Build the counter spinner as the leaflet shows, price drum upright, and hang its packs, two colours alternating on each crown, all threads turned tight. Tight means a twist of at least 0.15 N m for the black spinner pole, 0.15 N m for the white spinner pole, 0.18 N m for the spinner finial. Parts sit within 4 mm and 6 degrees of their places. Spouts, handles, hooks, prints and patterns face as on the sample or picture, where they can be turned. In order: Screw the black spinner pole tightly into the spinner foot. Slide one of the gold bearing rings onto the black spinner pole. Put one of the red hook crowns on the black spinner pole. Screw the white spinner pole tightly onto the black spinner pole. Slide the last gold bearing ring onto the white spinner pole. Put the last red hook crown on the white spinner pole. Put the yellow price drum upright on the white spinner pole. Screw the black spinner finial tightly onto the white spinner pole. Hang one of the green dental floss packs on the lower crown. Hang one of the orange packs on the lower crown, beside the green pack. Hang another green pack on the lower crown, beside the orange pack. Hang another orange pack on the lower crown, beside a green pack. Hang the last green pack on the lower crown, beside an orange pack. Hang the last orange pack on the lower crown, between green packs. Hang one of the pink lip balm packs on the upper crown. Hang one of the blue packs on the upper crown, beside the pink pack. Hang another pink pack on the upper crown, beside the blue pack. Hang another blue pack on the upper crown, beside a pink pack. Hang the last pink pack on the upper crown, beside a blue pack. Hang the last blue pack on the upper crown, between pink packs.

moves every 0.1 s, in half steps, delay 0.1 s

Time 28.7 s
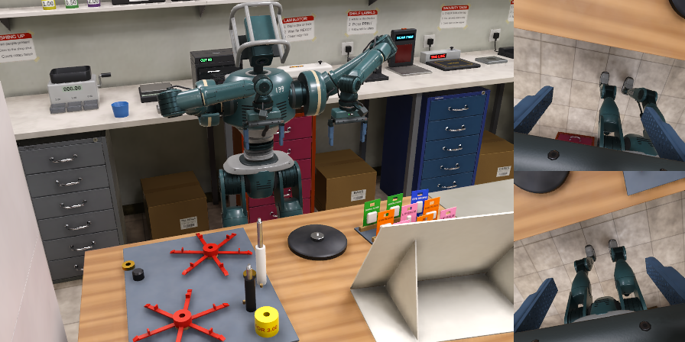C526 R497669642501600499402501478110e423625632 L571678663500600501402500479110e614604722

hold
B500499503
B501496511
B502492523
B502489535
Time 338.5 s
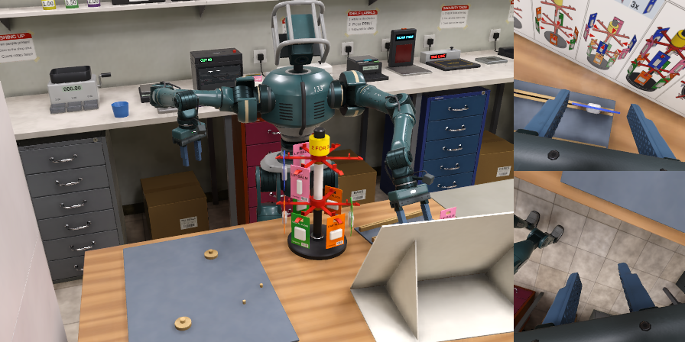C526 R436676627500600500435500424046e402636693 L607707552520585452408500461073e614642650

L500536500
L500524500
L500514500
hold
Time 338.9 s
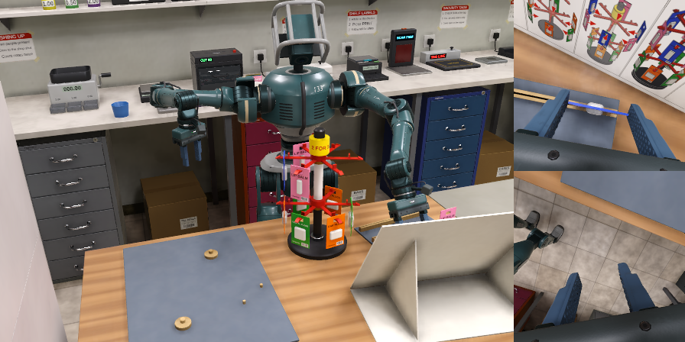C526 R436676627500600500435500424046e402636693 L607714552520585452408500461073e613646649

hold
L500498500500500500497
L500498500500500500496
hold
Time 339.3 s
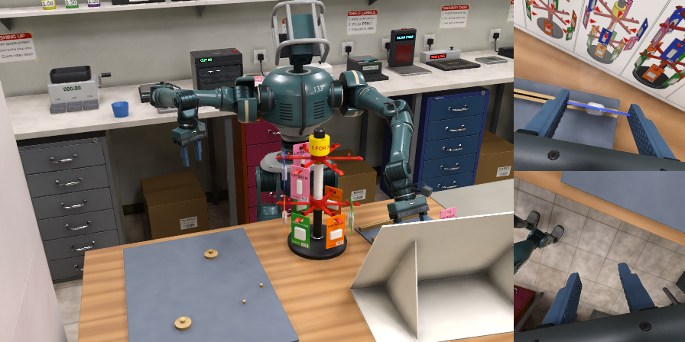C526 R436676627500600500435500424046e402636693 L607715552520585452408500461071e613647649

L500500500500500500497
hold
L500500500500500500497
hold
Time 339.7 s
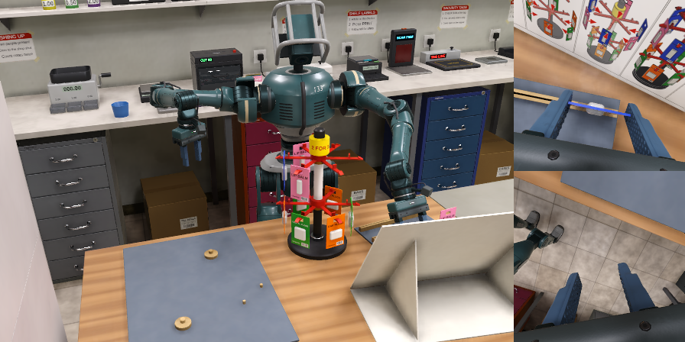C526 R436676627500600500435500424046e402636693 L607715552520585452408500461066e613647649

L500500500500500500497
hold
hold
L500500500500500500496
L500500500500500500509
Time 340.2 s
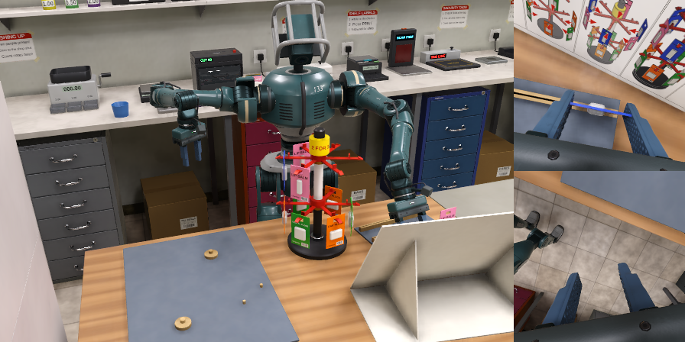C526 R436676627500600500435500424046e402636693 L607715552520585452408500461062e613647649

hold
hold
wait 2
L500476500
L500452502
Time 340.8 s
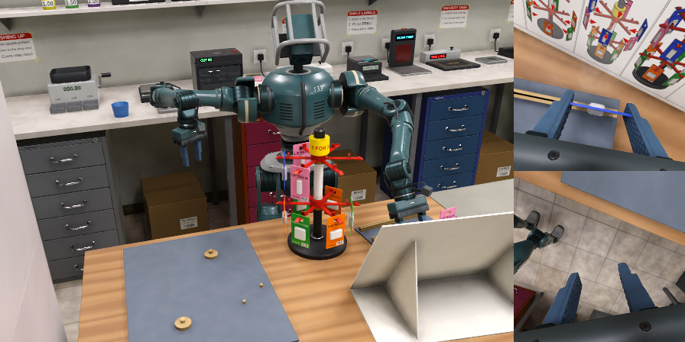C526 R436676627500600500435500424046e402636693 L607715552520585452408500461062e613647649

L495436509500504500500
L489436523500510500500
L475444547500520500500
L462452574502530500500e568432546
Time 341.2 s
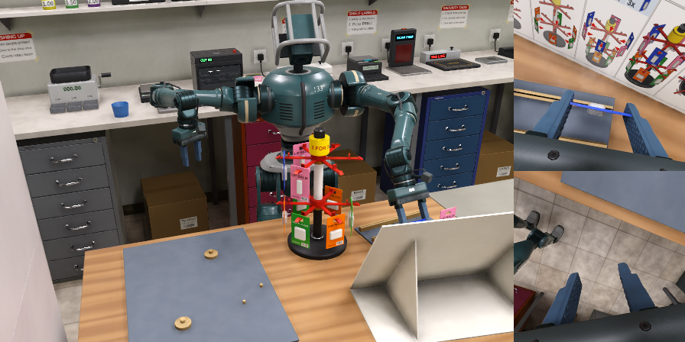C526 R436676627500600500435500424046e402636693 L606703554518585451406500465062e618638651

L456456587502534500500e566436551
L454454589502536500500
L452456586502536500500
L448456586502536500500
